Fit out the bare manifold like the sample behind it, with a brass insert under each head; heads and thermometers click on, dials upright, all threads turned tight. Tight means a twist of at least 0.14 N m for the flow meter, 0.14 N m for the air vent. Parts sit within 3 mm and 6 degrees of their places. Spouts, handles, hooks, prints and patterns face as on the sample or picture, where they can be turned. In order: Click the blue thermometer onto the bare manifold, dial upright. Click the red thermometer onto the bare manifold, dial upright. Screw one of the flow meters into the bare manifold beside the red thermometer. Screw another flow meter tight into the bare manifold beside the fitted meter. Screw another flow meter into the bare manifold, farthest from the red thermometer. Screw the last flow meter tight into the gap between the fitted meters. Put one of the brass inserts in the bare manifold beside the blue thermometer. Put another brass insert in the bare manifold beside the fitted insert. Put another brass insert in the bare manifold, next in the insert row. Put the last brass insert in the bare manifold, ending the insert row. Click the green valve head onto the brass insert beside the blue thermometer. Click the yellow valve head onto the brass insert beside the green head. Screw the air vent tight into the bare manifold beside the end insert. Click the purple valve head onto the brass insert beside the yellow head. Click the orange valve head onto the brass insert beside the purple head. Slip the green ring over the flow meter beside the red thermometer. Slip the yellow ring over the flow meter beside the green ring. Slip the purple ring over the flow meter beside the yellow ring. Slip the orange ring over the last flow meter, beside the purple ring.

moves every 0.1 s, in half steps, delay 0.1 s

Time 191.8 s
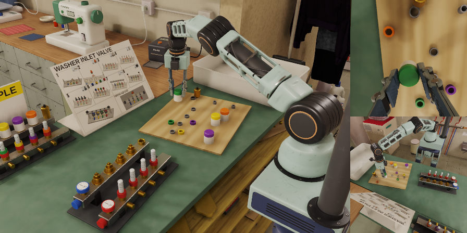C531 R496668575501600507597501475037e526579490

R456480403
R457484405
R457484405
R457484405
R455484405e484468432
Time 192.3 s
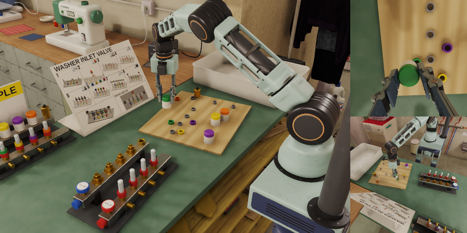C531 R484662549501600507597501476037e520562470

R455484405e485472434
R455486405e489474435
R456484406
R457484405
R455484402
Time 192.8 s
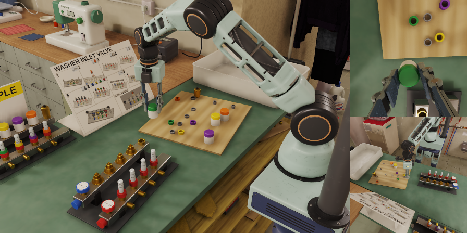C531 R472658523501600507597501475037e517554451

R456484403499498498500
R455486405
R455486405
R455484405
R455484405
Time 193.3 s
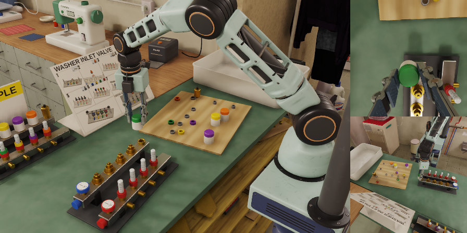C531 R460654496502600507597500476037e517549436

R455484405
R455484405e498502449
R455484405
R456488406
R455490405
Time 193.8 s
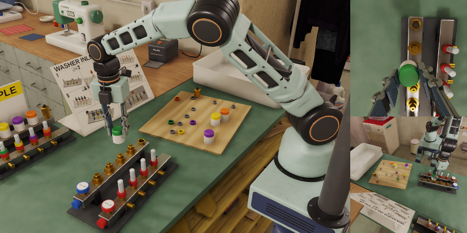C531 R448649470502600507597500476037e516549422

R457494408
R462502416
R471512435
R482522460
R490518482
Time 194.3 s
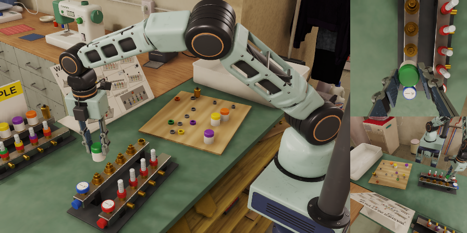C531 R437649447502600507597500476037e514553413

R498508494
hold
R500500500
hold
R500510497
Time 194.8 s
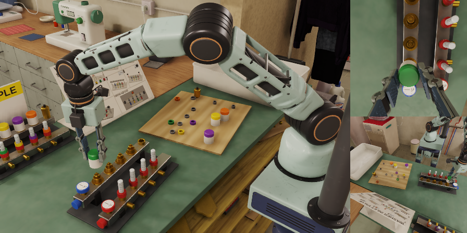C531 R436652444502600506597500476037e513554412

R498524491
R496532490
R498530494
R500528497
R500526500
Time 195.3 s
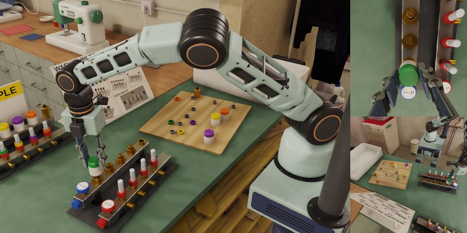C531 R435658443502600506597500476037e512557411

R500526500
R500526500
R501526502
R500526500
R500534500
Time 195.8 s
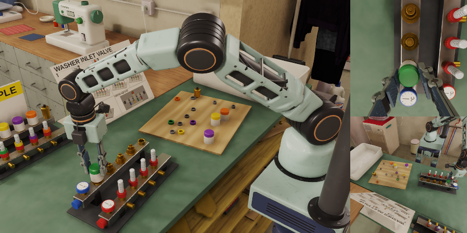C531 R436664442501600506597500476037e510559411

R500538500
R500542500
hold
R500522500
R500510500
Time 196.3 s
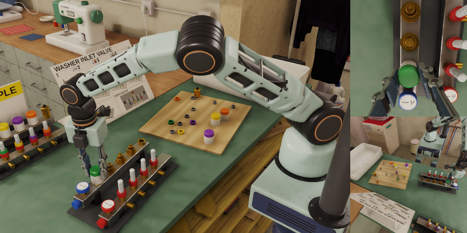C531 R436667442501600506597501476037e509560411

R500500500
R498494501
R498492501
hold
hold
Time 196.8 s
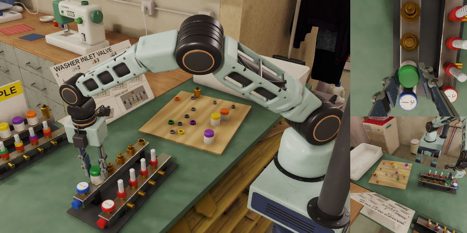C531 R436667443501600506597500476037e509560411

R500500500
hold
hold
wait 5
R500500500500500500517
hold
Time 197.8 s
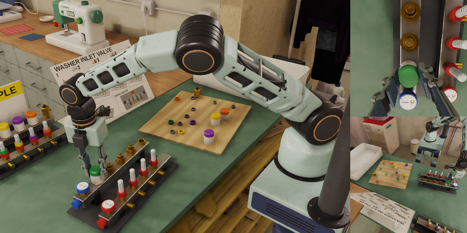C531 R436667443501600506597500476040e509560411

hold
hold
R500496500
R500476500
R501454502
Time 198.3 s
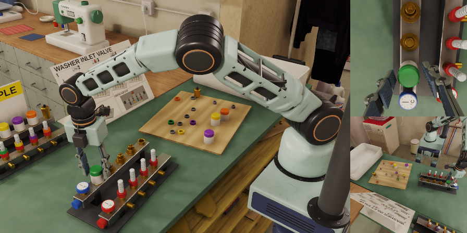C531 R436666443502600506597500476054e509560411

R508440509
R521442521
R542460543
R561482561
R573496575
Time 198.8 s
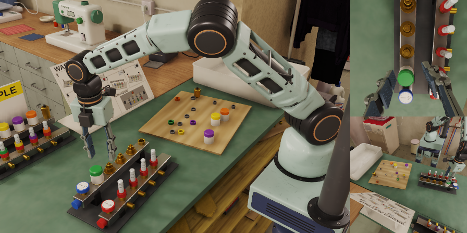C531 R442653449501600506597500476054e516551413

R576504579499500498500
R578508581
R576510579
R577508577499500498500
R577508577497500500500e520482533
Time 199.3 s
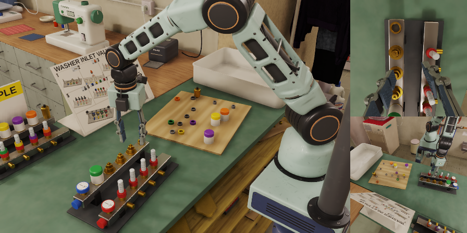C531 R465654473501600505597500476054e525541425

R575510578
R577510577
R578510578
R576510579500500500500
R576510579
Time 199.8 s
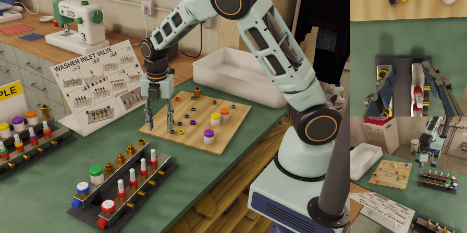C531 R486657495501600504597500476054e530538435

R576508579498502501500
R578508578
R575510578499500498500
R575510578
R575510578500500500500
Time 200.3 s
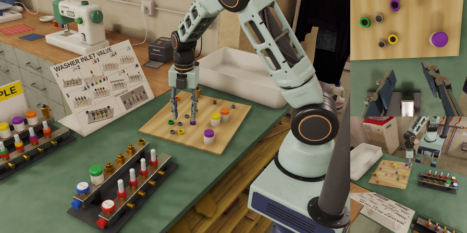C531 R505660514501600502597500476054e533538447

R575510578
R575510578500500500500e507520554
R576512579e506524559
R574518576500500500500
R567526569498500501500
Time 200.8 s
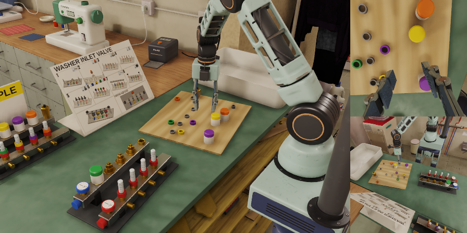C531 R526663536500600501597500476054e536542462

R554532556
R534534537
R516530515
R505518503
hold
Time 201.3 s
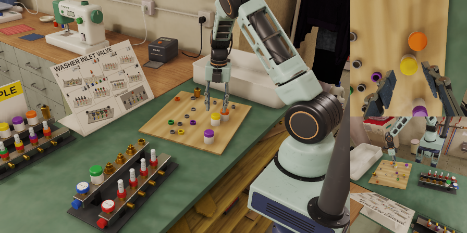C531 R536671547500600500597500476054e539549475

R500500500
hold
R500502500
R500514500
R500528500
R500538500
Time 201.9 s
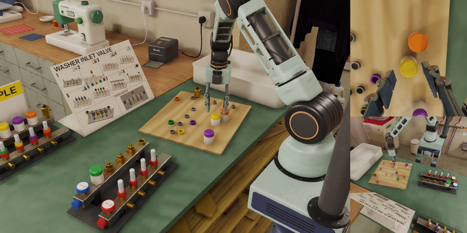C531 R536673547500600500597500476054e538550476

R500540500
R502534499
R502524499
R500512500
hold
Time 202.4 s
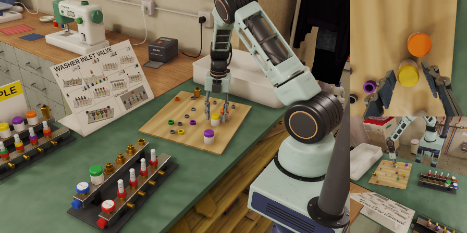C531 R537682547500600500597500476054e537554480

hold
R500498500500500500460
R500500500499500498460
R500500500499500498460
R500500500500500500460
R500500500500500500463
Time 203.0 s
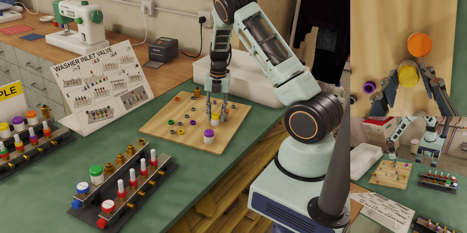C531 R537682547501600500597499476037e537555480

hold
hold
R500488500
R500470500
R495450497
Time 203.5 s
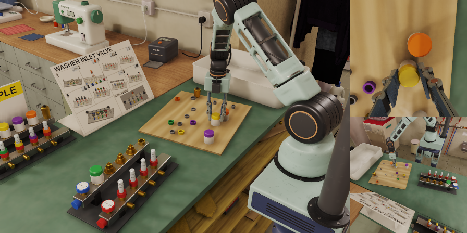C531 R537680547500600500597500476036e537553479

R491436492
R476440476
R454452455
R435464440500500500500
R427472431e482476436
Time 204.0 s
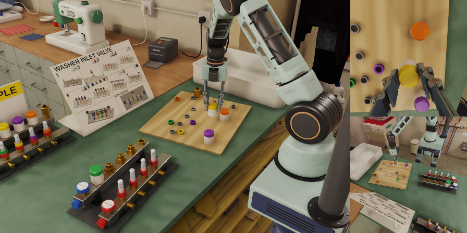C531 R529665540500600500597500476036e537544467

R423478426
R422482425
R422482425
R423482426
R423482426
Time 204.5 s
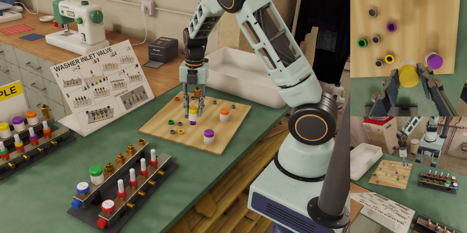C531 R510660521500600500597500476036e534540453

R422482425
R423482426
R423484426
R422482425
R423482426500500500500e483504456
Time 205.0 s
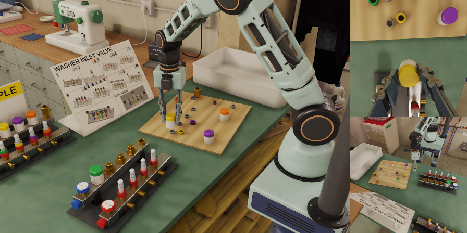C531 R489655501500600500597500476036e531538440

R423482426e479508457
R423484426
R422484428
R420482426
R422484425
